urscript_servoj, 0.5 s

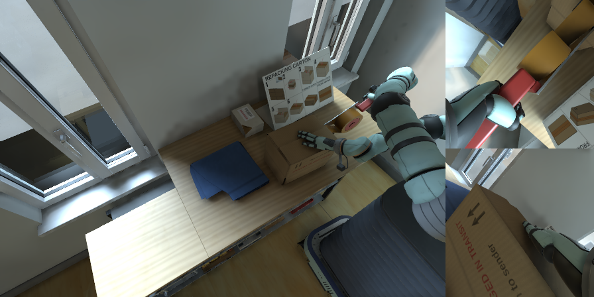R joints 55 -1 -70 84 22 -87 98, 435 177 158, 30 12 -95, 89 33 32, 25, tips 46 88 63, 23 120 82, 4 130 85. L joints 98 -2 -96 52 -113 70 63, 528 -149 213, 84 -3 -54, 54 13 83, 0, tips 15 -46 86, 17 -29 67, 5 -26 65. Torso joints 350. Base. Camera 94 692 983, 53 -18 -83, -42 -90 -7
servoj([0.9527, -0.0093, -1.2256, 1.4602, 0.3846, -1.5259, 1.7065]) # right
rq_move(177) # right
set_thumb([0.046, 0.088, 0.063]) # right
set_index([0.023, 0.120, 0.082]) # right
set_middle([0.004, 0.130, 0.085]) # right
servoj([1.7117, -0.0308, -1.6826, 0.9119, -1.9768, 1.2194, 1.1061]) # left
rq_move(255) # left
set_thumb([0.015, -0.046, 0.086]) # left
set_index([0.017, -0.029, 0.067]) # left
set_middle([0.005, -0.026, 0.065]) # left
set_torso([0.350])
set_base([0.000, 0.000, 0.0000])

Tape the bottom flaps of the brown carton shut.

servoj([0.9550, -0.0195, -1.2179, 1.4258, 0.4285, -1.5216, 1.6862]) # right
rq_move(224) # right
set_thumb([0.047, 0.087, 0.063]) # right
set_index([0.022, 0.109, 0.092]) # right
set_middle([0.002, 0.116, 0.098]) # right
servoj([1.7651, 0.0236, -1.6440, 0.9727, -1.9562, 1.2668, 1.0759]) # left
rq_move(254) # left
set_thumb([0.021, -0.063, 0.066]) # left
set_index([0.016, -0.028, 0.064]) # left
set_middle([0.005, -0.026, 0.063]) # left
